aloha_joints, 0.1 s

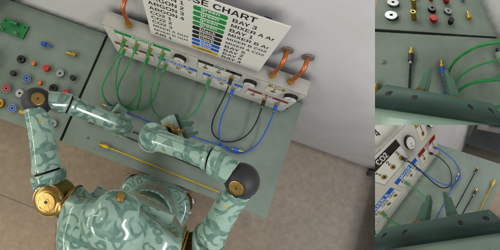R joints 139 9 -108 111 -126 123 -83, 458 -90 1079, 44 -47 -77, -73 -68 0, 28. L joints 113 36 -127 126 -155 122 -55, 429 287 877, 22 61 -76, 96 -28 6, 28. Torso joints 265. Base. Camera 314 -122 2072, 15 5 -99, 35 -94 0
[1.974, 0.636, -2.217, 2.199, -2.709, 2.123, -0.967, 0.25, 2.418, 0.165, -1.892, 1.944, -2.201, 2.142, -1.452, 0.25, 0.265, 0.000, 0.000, 0.000]

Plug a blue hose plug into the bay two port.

[1.951, 0.637, -2.227, 2.185, -2.726, 2.106, -0.957, 0.25, 2.418, 0.164, -1.892, 1.943, -2.201, 2.141, -1.452, 0.25, 0.265, 0.000, 0.000, 0.000]
